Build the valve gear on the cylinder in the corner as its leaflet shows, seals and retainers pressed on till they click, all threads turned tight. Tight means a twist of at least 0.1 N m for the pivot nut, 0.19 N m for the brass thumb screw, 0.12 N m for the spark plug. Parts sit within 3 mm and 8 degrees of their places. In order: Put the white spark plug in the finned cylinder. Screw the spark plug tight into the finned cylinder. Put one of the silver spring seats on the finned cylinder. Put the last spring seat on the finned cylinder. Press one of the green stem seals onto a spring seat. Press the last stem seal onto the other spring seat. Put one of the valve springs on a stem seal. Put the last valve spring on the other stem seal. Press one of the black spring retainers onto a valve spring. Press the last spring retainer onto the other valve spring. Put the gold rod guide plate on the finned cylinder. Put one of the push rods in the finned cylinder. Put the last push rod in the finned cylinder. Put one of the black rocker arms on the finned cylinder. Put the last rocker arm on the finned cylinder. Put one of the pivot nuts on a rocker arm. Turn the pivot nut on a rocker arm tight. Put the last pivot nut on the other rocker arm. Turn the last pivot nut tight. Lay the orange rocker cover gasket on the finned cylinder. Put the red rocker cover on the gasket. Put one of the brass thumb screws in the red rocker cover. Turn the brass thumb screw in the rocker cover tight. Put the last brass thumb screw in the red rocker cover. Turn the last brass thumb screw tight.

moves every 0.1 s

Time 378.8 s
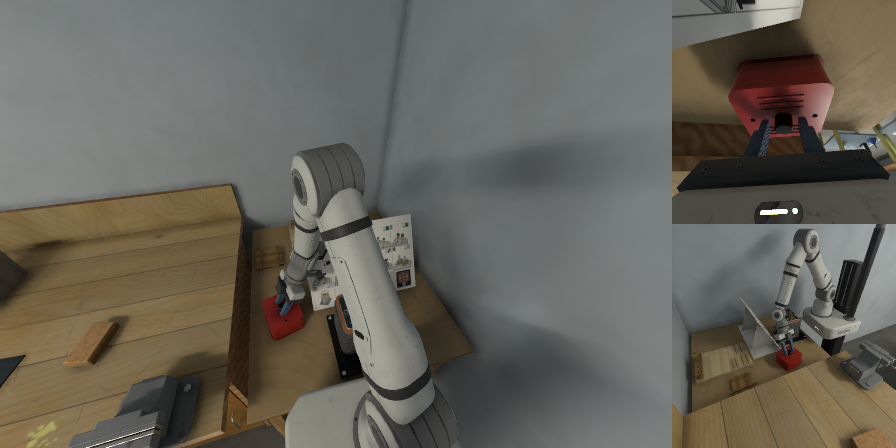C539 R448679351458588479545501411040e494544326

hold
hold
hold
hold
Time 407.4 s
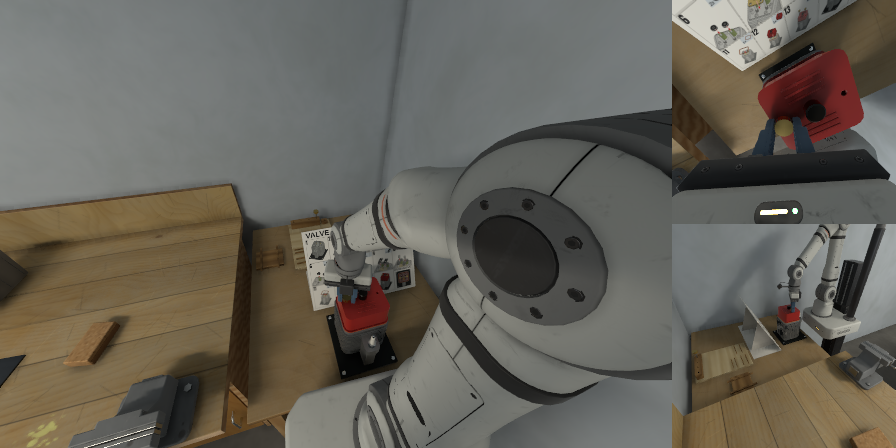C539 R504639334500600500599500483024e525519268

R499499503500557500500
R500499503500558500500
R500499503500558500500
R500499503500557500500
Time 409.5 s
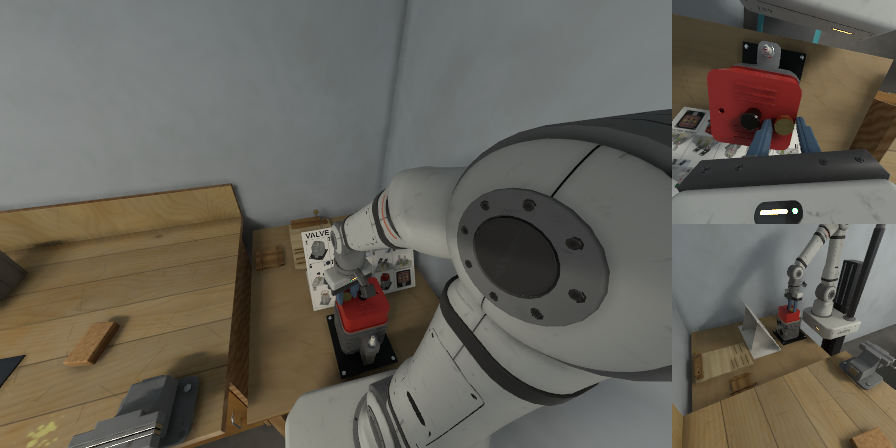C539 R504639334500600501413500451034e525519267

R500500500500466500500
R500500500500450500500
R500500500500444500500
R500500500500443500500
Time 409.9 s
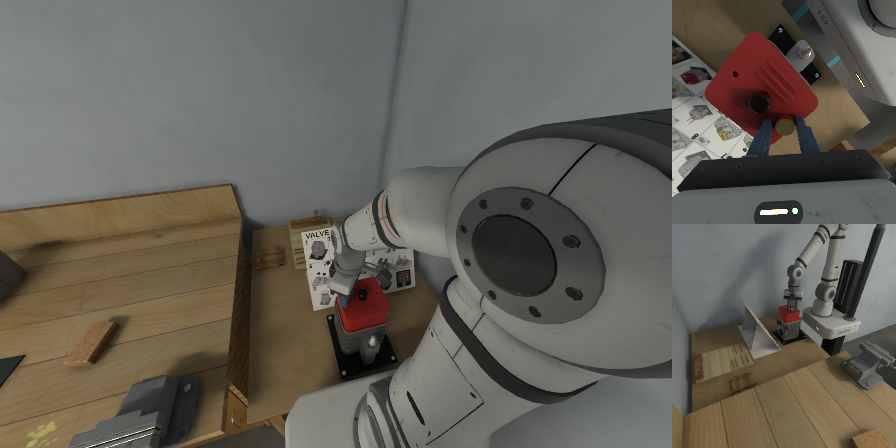C539 R504639334500600500457500410034e525519268

R500500500500444500500
R500500500500444500500
R500499500500444500500
R500499500500443500500
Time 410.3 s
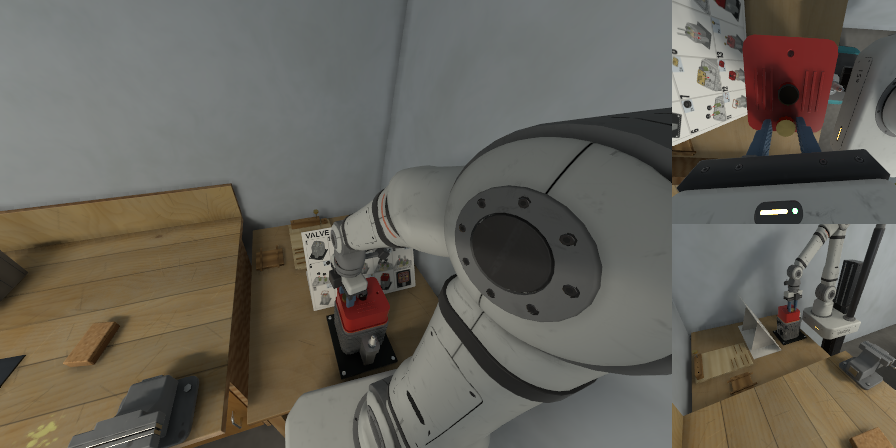C539 R504639334500600500546500411034e525519268

R500500500501443500500
R500500499501444500500
R500500499500444500500
R500500500500443500500
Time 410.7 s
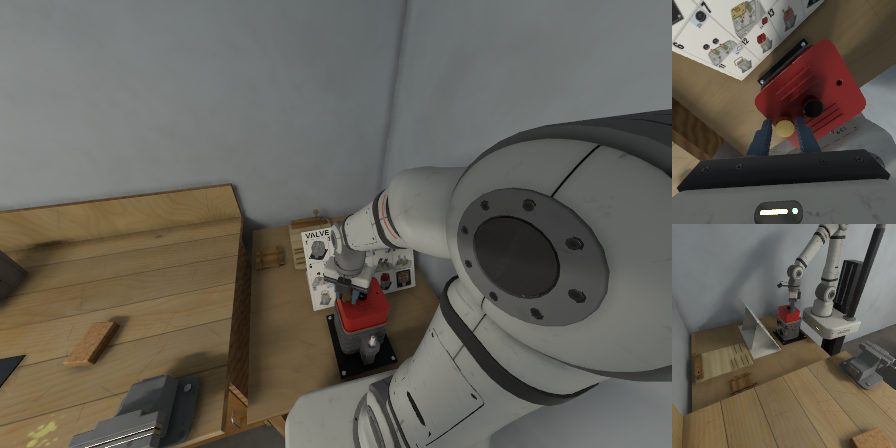C539 R504639334500600500593500464034e525519267

R500500501500443500500
R500500500501444500500
R500500500501444500500
R500500500500444499500
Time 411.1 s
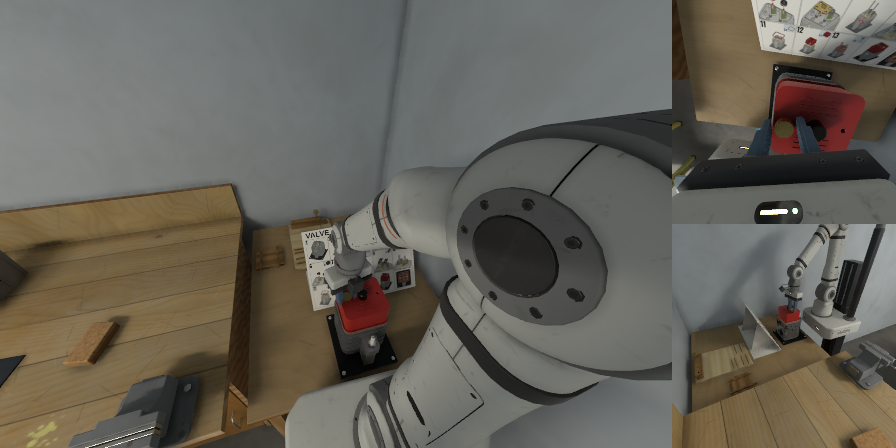C539 R504639334499600500585500553034e525519268

R500500500500444499500
R500500500500443500500
R501499500500443500500
R501499500501444500500
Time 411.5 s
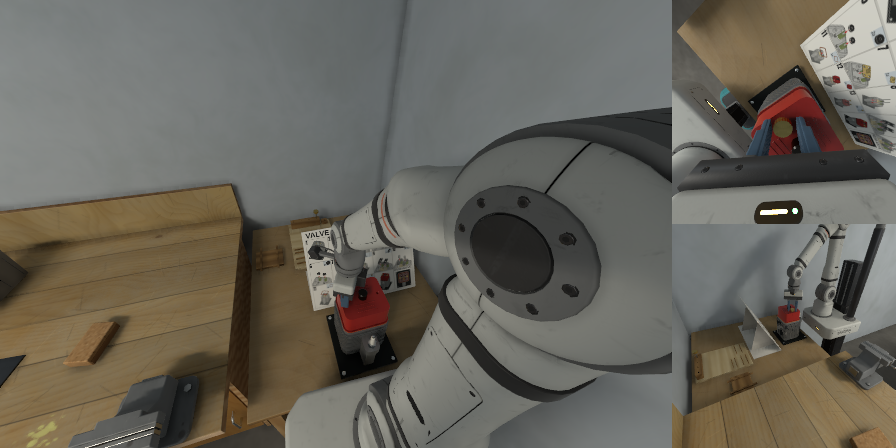C539 R504639334500600500518500598034e525519268

R500500500501444500500
R500500500500444500500
R500500500500444500500
R500500500500444500500
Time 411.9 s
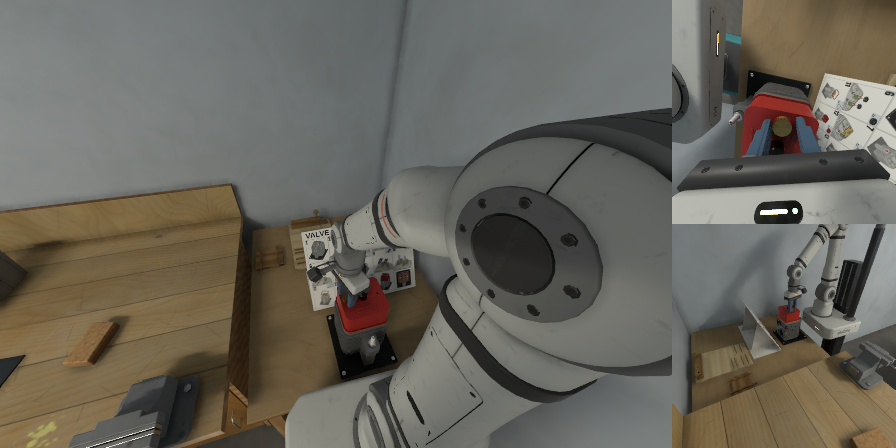C539 R504639334500600500441500581034e525519268

R500500500501443500500
R500500500501455500500
R500500500500478500500
hold
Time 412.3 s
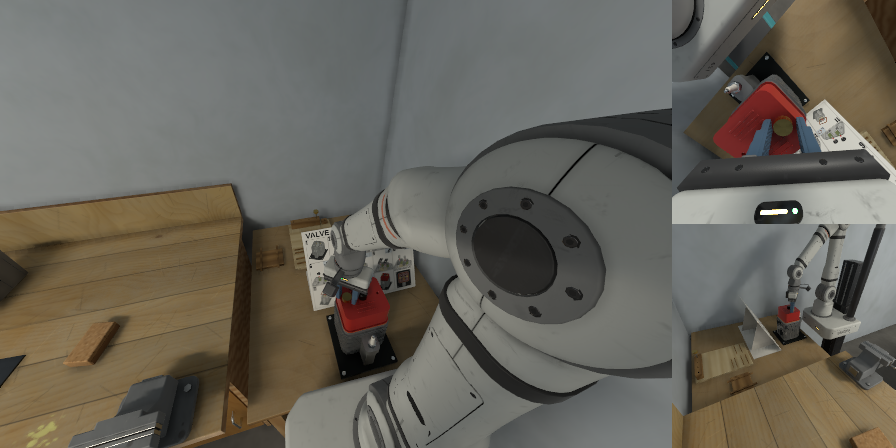C539 R504639334500600500409500541034e525519268

R500499500500500500500
R500500500500500500466
R500500500
hold
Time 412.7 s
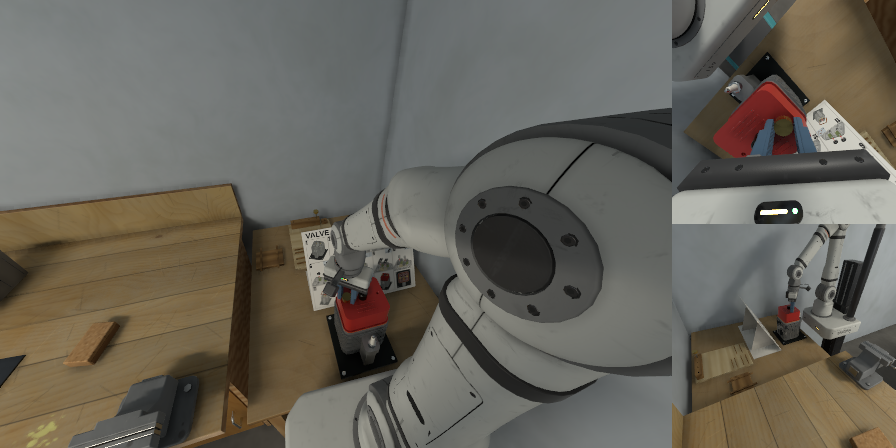C539 R504639334500600500409500541025e525519268

hold
hold
hold
R499499501500513500500
R499499501500534500500
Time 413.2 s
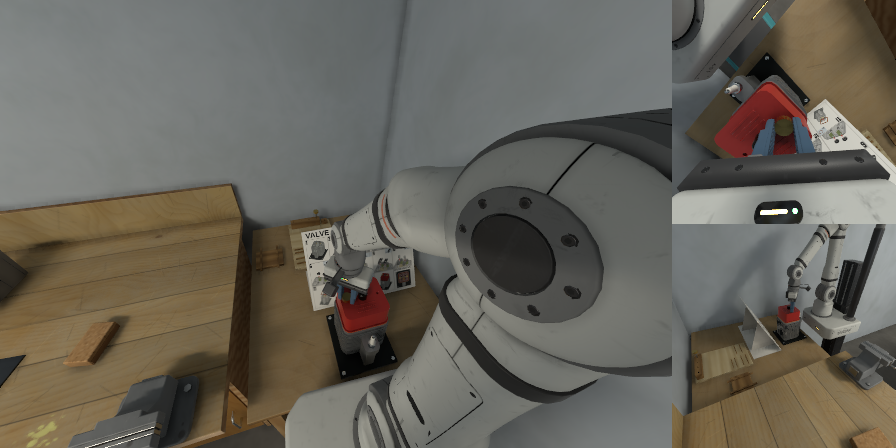C539 R504639334500600500412500547024e525519268

R499499501500550500500
R499499501500556500500
R498499501500558500500
R498499501500558500500
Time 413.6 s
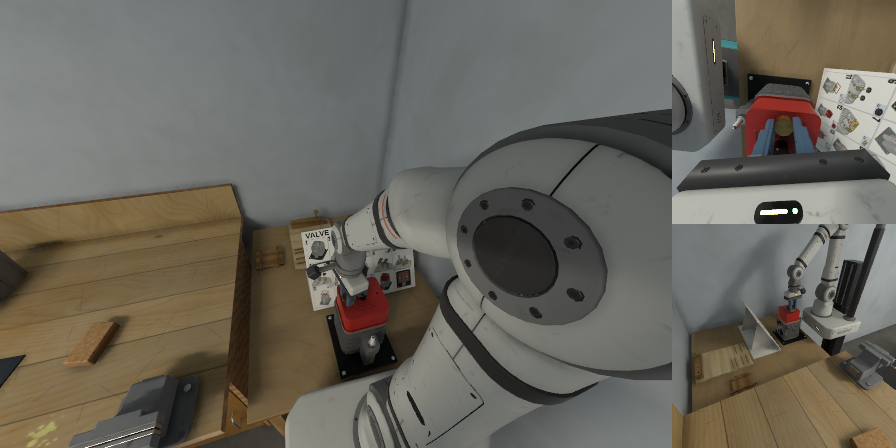C539 R504639334500600500469500595024e525519268

R498499501500557500500
R498499502500557500500
R498499502500557501500
R498499502500557501500
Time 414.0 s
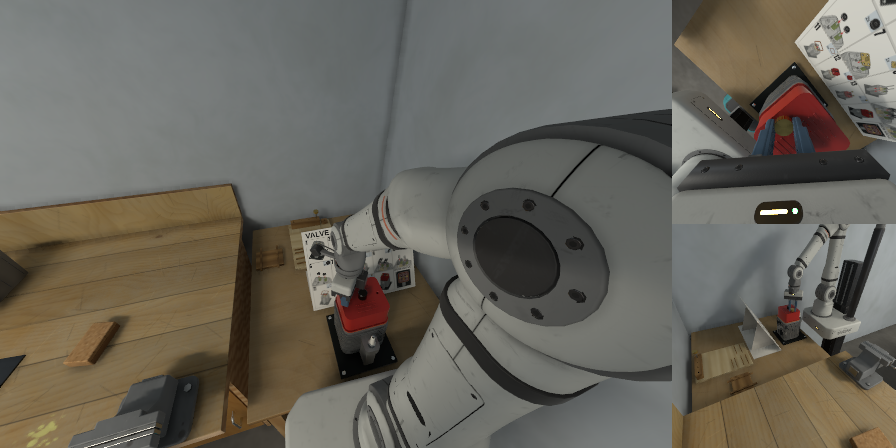C539 R504639334501600500539500592024e525519268

R498499503500557501500
R498499503500558501500
R498499503500558501500
R499499503500557501500
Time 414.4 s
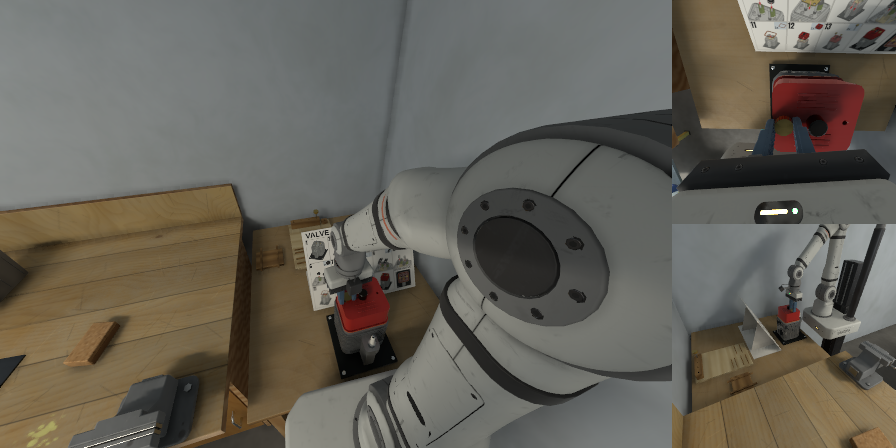C539 R504639334500600500597500524024e525519268

R499499503500557501500
R499499503500557500500
R499499503500557500500
R500499503501558500500
